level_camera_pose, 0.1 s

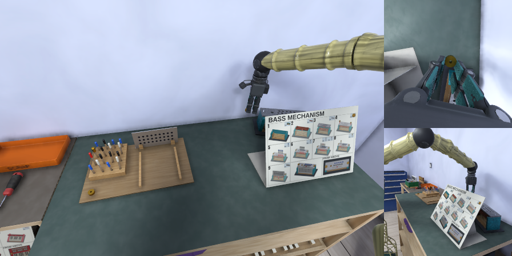R 300 522 758, 0 100 -1, 26 1 96, 24. Base. Head -5 41. Camera 694, 0 65 76, 100 0 0
R575631439500600499526501596024 B500500500 E500500

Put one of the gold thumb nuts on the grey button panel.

R587629446500600499521501598011
